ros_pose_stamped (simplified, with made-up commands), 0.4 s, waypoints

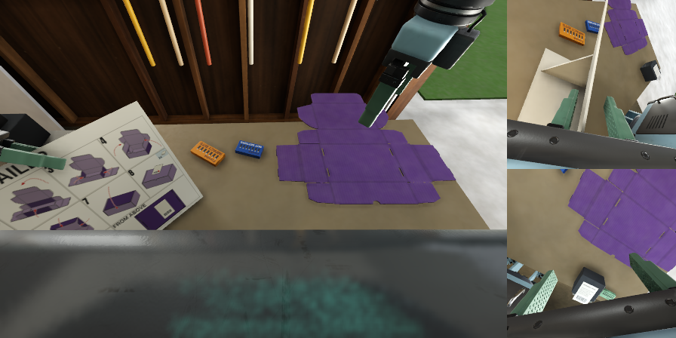R 404 -223 1188, 0 2 -100, 71 -70 -1, 110. L 345 371 1101, 20 -71 -68, -62 -63 48, 40. Base. Head 0 56. Camera 122 0 1401, 56 0 -83, 0 -100 0
right_pose: {position: {x: 0.4039, y: -0.2230, z: 1.1881}, orientation: {x: -0.923, y: -0.385, z: -0.003, w: 0.007}}
right_gripper: {position: 0.1100}
left_pose: {position: {x: 0.3451, y: 0.3709, z: 1.1009}, orientation: {x: 0.875, y: -0.269, z: 0.218, w: 0.339}}
left_gripper: {position: 0.0399}
base: {forward: 0.0000, left: 0.0000, turn_left: 0.000}
head: {pan: -0.001, tilt: 0.977}

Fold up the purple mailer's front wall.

left_pose: {position: {x: 0.3500, y: 0.3893, z: 1.1547}, orientation: {x: 0.856, y: -0.345, z: 0.217, w: 0.318}}
base: {forward: 0.0001, left: 0.0002, turn_left: 0.000}
head: {pan: 0.000, tilt: 0.977}
